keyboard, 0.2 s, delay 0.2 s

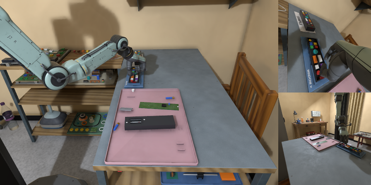R -36 507 1029, -1 100 3, 71 -1 70, 6, tips 22 38 129, 24 75 131, 8 52 89, -14 48 80. Camera 1359, -2 52 85, 100 3 0

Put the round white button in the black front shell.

> a4 f1 s39 e12
